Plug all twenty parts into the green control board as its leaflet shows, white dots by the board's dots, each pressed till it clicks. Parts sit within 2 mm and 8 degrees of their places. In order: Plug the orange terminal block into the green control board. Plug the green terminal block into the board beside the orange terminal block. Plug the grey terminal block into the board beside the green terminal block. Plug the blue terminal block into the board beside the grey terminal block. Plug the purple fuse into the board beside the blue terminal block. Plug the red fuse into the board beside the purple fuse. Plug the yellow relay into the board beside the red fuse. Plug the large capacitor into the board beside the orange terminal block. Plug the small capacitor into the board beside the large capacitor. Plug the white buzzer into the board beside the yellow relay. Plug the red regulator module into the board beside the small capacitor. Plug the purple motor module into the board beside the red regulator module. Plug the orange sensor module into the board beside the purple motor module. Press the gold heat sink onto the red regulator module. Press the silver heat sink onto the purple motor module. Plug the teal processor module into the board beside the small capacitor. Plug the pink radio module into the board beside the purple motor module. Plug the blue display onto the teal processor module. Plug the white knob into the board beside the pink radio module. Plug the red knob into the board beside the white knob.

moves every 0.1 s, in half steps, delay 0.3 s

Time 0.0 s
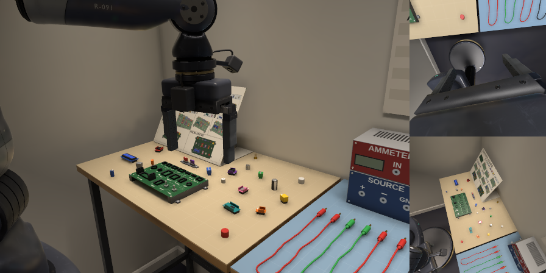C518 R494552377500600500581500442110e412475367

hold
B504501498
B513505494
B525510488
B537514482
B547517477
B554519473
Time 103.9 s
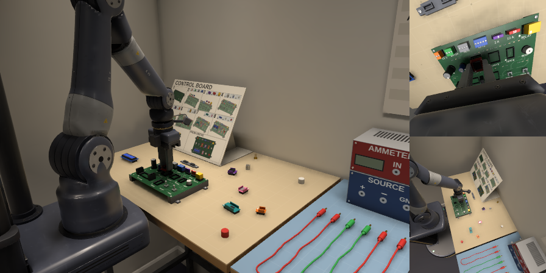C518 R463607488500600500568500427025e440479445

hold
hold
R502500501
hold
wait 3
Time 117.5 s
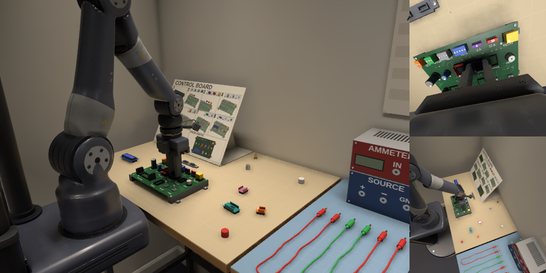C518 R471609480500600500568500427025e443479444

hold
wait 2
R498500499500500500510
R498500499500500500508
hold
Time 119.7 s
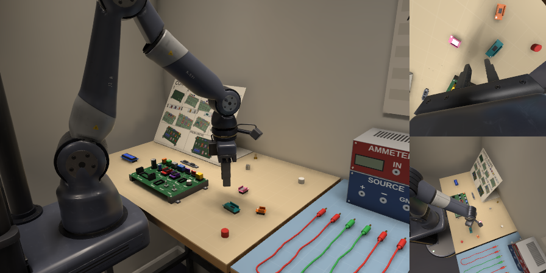C518 R515602444499600501493501400033e460481429

R551530457498522499500
R529534474498510499500
R512528489500504500500
R504516498
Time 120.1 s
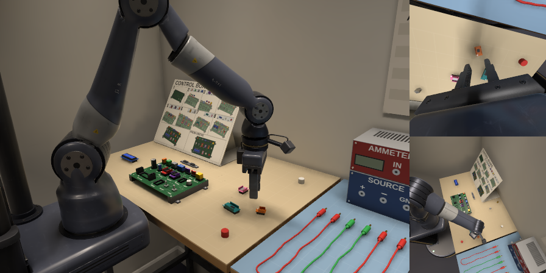C518 R530606432500600500466500406033e471487425

R500508500
hold
hold
hold
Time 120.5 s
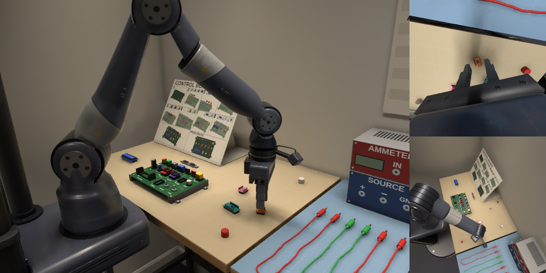C518 R532610431500600500465500407033e475489424

hold
hold
hold
R497498500
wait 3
R497510500498502499500
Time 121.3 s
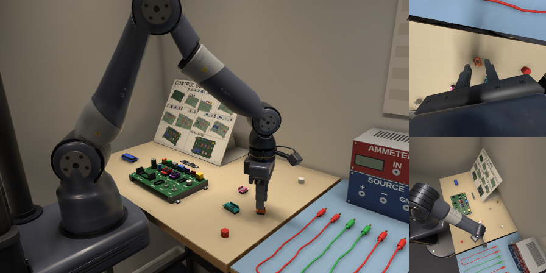C518 R532610431500600500465500406033e475489425

R497520500
R497522500500502500500
R498518499
R500510500
R500502500
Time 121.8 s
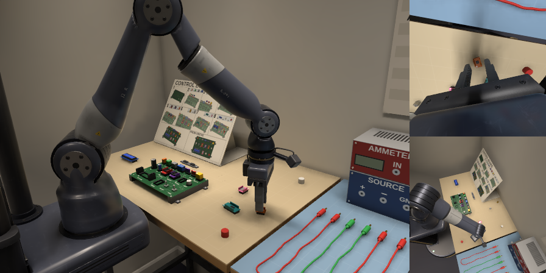C518 R531613431500600500464500407033e477490425

hold
hold
hold
R498500499500500500467
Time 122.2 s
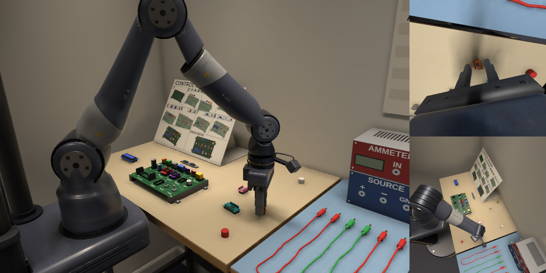C518 R531615431500600500463500407033e478491425

hold
hold
hold
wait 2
R499490502
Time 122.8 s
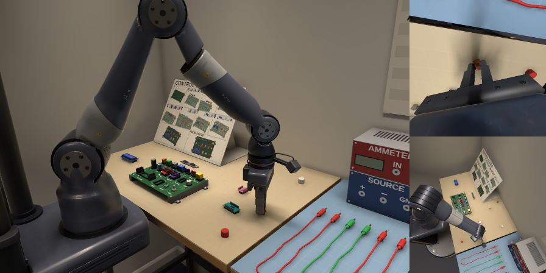C518 R531615431500600500463500407016e478491425

R499474502
R487452510500490500500
R465430523500474500500
R439434546500458500500
R414458567500444500500
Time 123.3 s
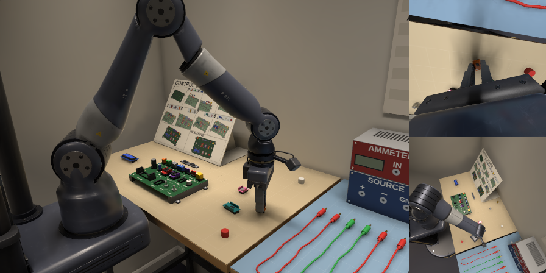C518 R531611431500600500464500407016e474488425

R401484576500438500500
R396496580502438501500
R394500581502438501500
R396502580502438501500
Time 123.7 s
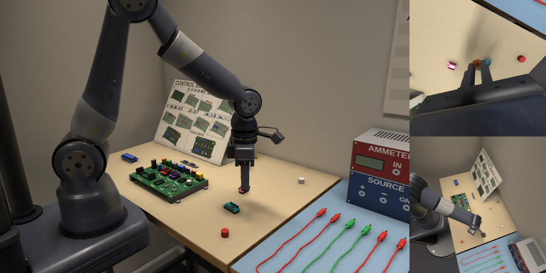C518 R517600442501600499498499400016e457480429

R397502578502438501500
R403504573502442501500
R418512565502454501500
R437524549500472503500
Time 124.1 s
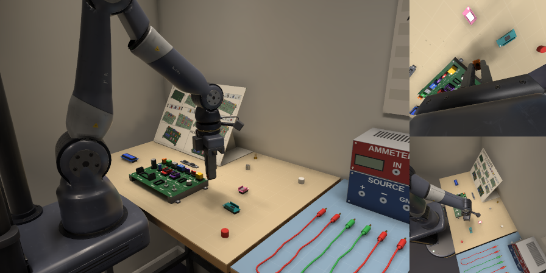C518 R494600460501600500543499410016e444477432

R459530531500484503500
R483530514
R496520505
R500510500
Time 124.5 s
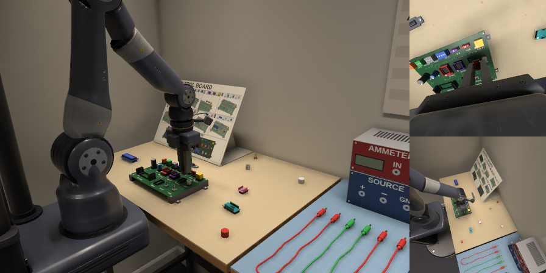C518 R479602471500600500566499425016e441477435

hold
hold
hold
hold
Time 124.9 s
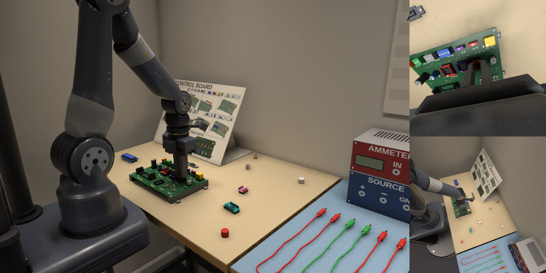C518 R477607473500600500568500427016e444478439

hold
R501498498
hold
R501500498
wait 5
R501502498
R501504498
R501506498501498498500
R498506499
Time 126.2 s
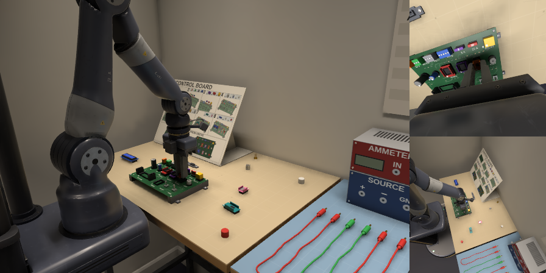C518 R477607473500600500568500427016e444478439

R498506499500500500500
R500506500
hold
hold
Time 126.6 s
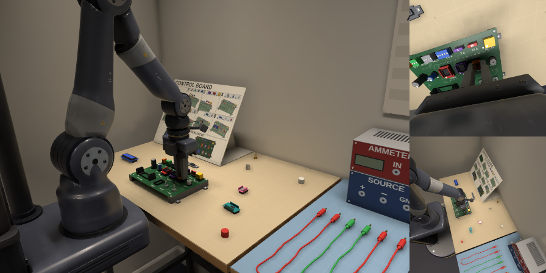C518 R477608473500600500569500427016e445478440

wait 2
R500508497
R500514497
R500520497
R500526497
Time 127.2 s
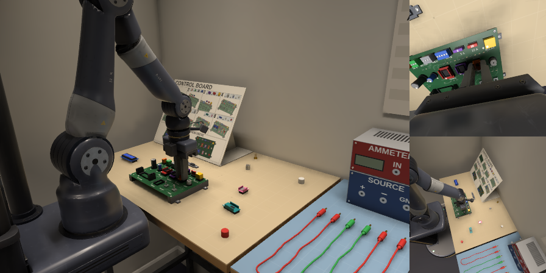C518 R477609473500600500569500427016e445479440

R500528497
R500524500
R498512499
R498502499
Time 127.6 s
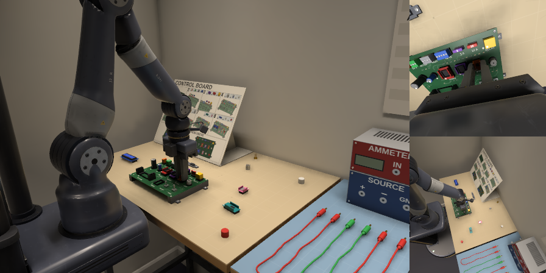C518 R477609473500600501569500427016e446479441

R498500499
hold
hold
hold
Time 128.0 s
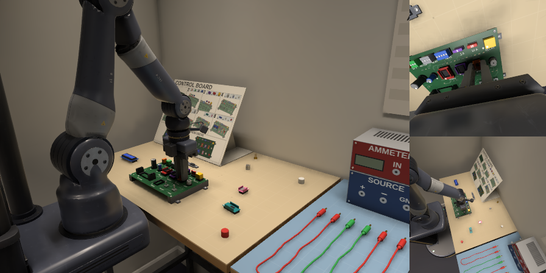C518 R477609473500600500569500427016e445479440

hold
R498500499500500500510
R498500499500500500508
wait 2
R503490500
R501476498
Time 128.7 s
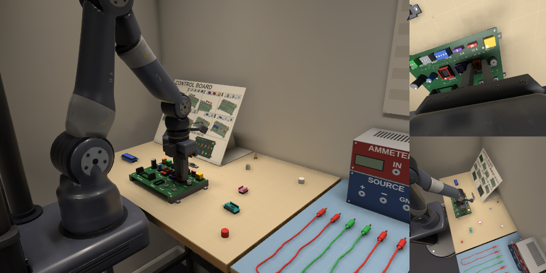C518 R477609473500600500569500427024e445479440

R519462505503494500500
R552454519505486497500
R586462534511476493500
R608480545518466491500
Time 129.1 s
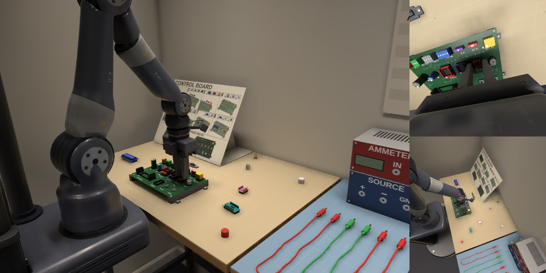C518 R477606473500600500569500428024e443478437

R619494554520460491500
R617500560522458492500
R609500569522456492500
R603498579524456493500
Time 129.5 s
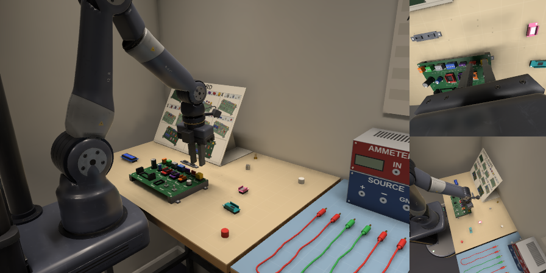C518 R497600481504599511582503443024e451480439

R595496589521462497500
R587498595515472497500
R579500593510484498500
R568502587506494499500
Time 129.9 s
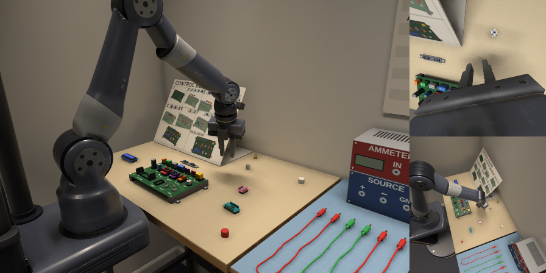C518 R520599497502596528596506473024e467489447

R559510577
R547524562
R533534542
R518538522
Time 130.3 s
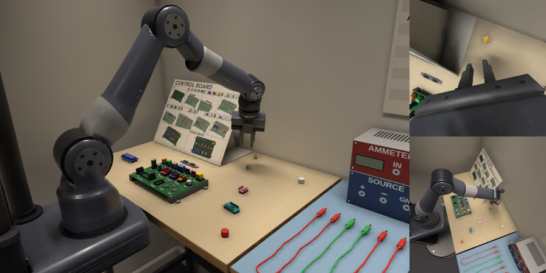C518 R537600517499594533598507484024e479502457

R508534509
R502522501
R498512499
R498504499
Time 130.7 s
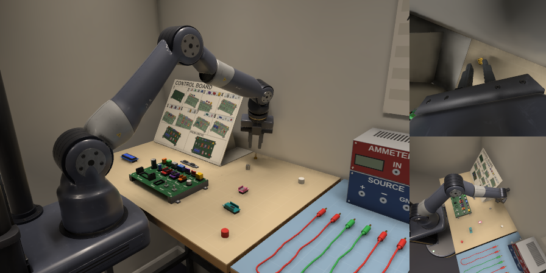C518 R543607525499594533598507483024e484510462

hold
hold
R498498499
hold
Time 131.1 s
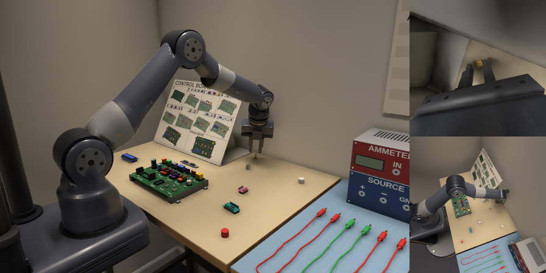C518 R543610525499594533598507483024e485511462

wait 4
R497496497
hold
R498498499
hold
R500500500
R500508500500496500500
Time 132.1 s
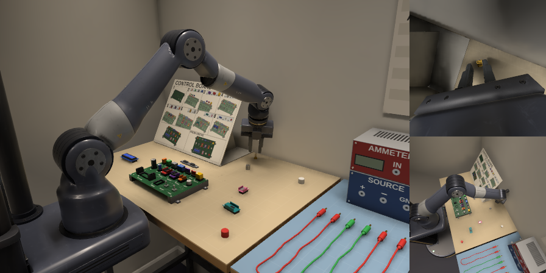C518 R543610525499594533598507483024e484510462

R502516501500494500500
R503520500
R501516498
R498508499
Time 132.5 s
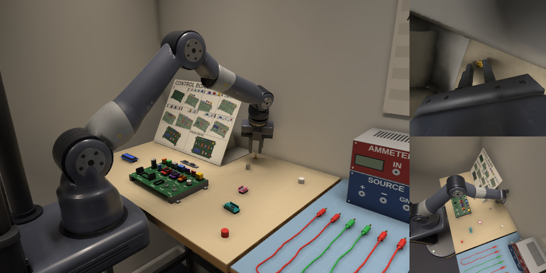C518 R543612525498594533599507485024e485512463

hold
hold
hold
hold
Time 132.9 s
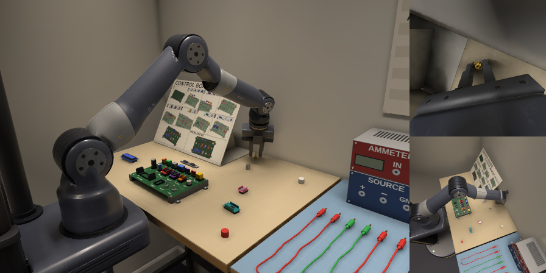C518 R543614525498594533599507486024e486513463

R500498497500500500476
hold
hold
hold
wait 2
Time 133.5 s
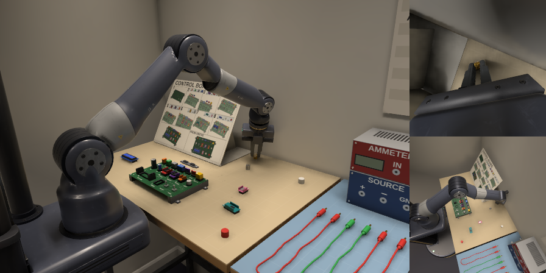C518 R543614525498594533599507486012e486513463

R498490499
R497476497
R490452487
R474430468
R455432442
R435456418
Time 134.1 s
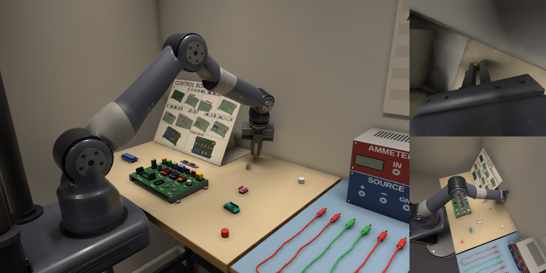C518 R543611525498594533599507486012e484510462

R423480405500502500500
R414492406498510499500
R408498414498520499500
R399500425498530499500
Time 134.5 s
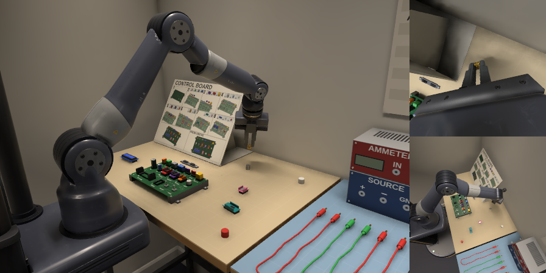C518 R532600511499594534599507485012e473494451

R391500441497538497500
R382500458497540497500
R382502473497538497500
R383502484497538497500
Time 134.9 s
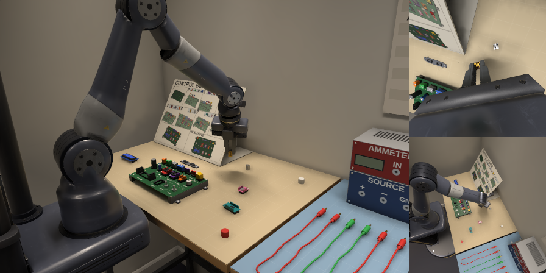C518 R512599494506594533595505468012e456482441

R390502492498536499500
R399502494498534499500
R409502495498530499500
R420508496500522500500
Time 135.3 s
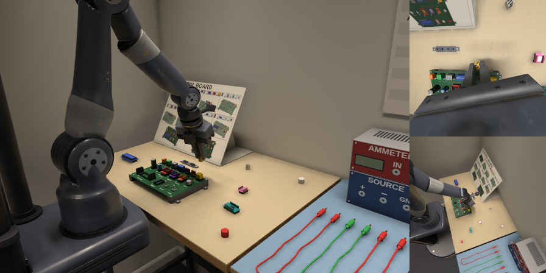C518 R487599489518595527582501443012e438476435

R434514498502514501500
R460518498500508503500
R484520500
R497514500
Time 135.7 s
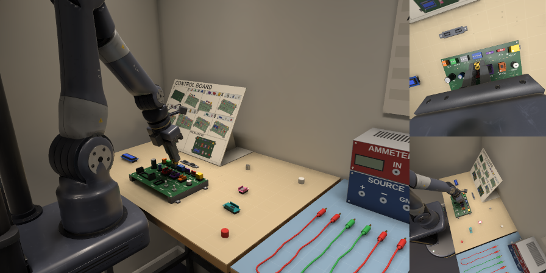C518 R468600488524594523570500428012e431475432

R501504498500500500500
hold
hold
hold
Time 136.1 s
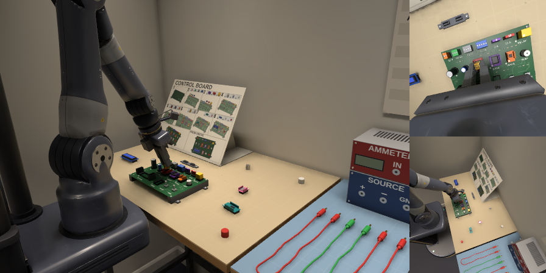C518 R464604488524595522568500427012e432476435

hold
hold
R503500500
hold
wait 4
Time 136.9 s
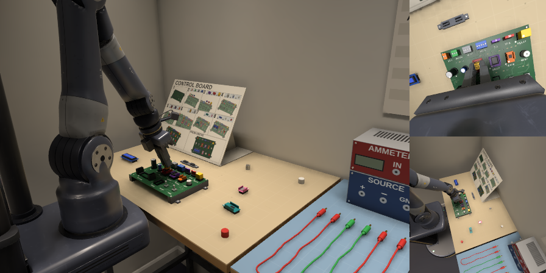C518 R464604488524595522568500427012e432476435

hold
R500502500
R498504499
R498506499
R501506498
R501506498
R500504500
hold
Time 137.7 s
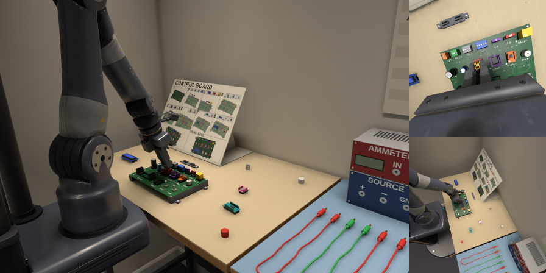C518 R464605488524595522568500427012e433476437

R501502498
hold
hold
R501508498
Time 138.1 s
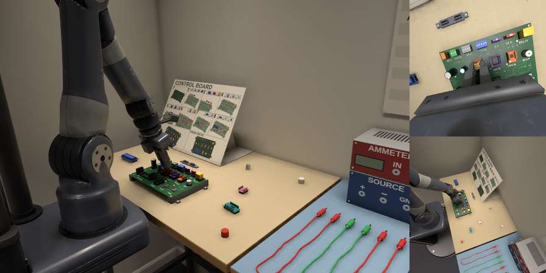C518 R464605488524595522568500427012e433476437

R501516498
R501522498
R501526498
R501526498
R501524498
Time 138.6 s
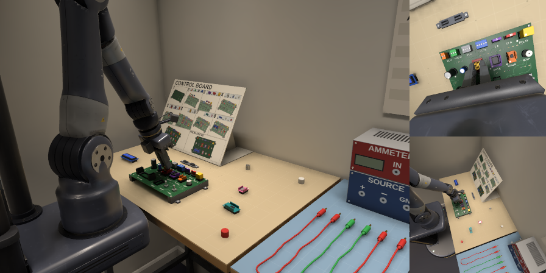C518 R464606488524594523568500427012e433476438

R501514498
R501504498
R501502498
hold
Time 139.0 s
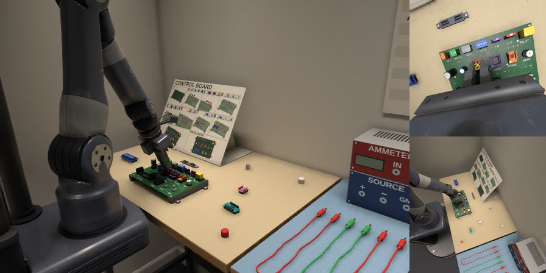C518 R464606488525594524568500427012e433476438

hold
hold
hold
R501502498499500502513
hold
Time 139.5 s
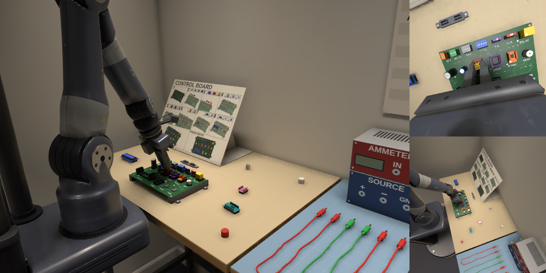C518 R464606488524594523568500427012e433476438

hold
hold
R500490500
R500474500
R523466503500498500500
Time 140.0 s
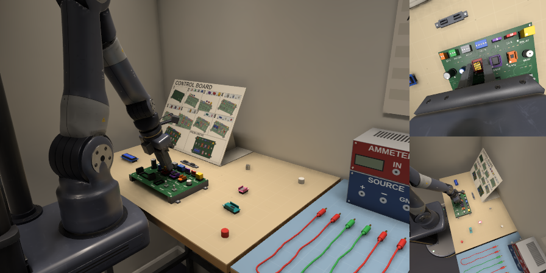C518 R464606488523595522568500427025e434476438

R564468511496492502500
R600478520492484506500
R617490524488478511500
R627498524485472511500
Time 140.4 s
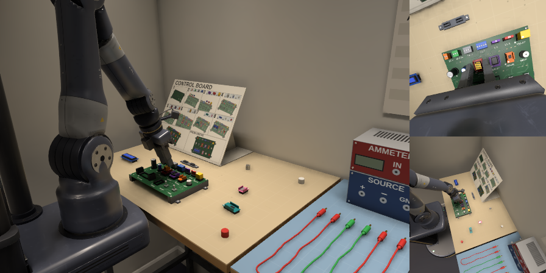C518 R468601489523595522569500428025e433475434

R629500523485470511500
R627500522484470510500
R624500522484470507500
R624504522484472507500
